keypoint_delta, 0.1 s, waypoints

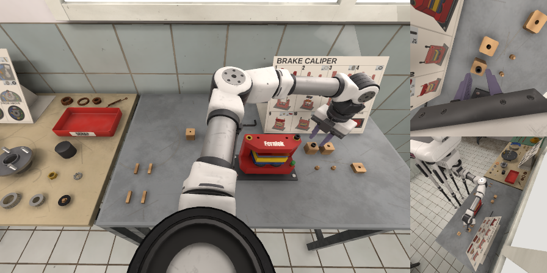R 413 528 402, 0 100 -1, 58 0 -81, 32. Base. Head -3 52. Camera 605, 0 79 62, 100 0 0

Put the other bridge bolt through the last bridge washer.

R500506499487500489513500515 B500500500 E502500
